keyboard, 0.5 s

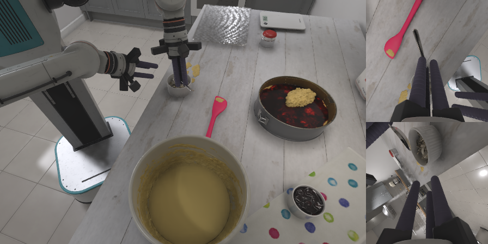R -127 455 594, 61 58 54, -7 72 -69, 30. L -17 445 511, 9 93 -35, -89 -8 -45, 12. Camera 551, -2 79 61, 100 3 0

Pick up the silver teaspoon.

R> d22 f4 w10 L> a5 f5 w23 k3 e15 l4 x3
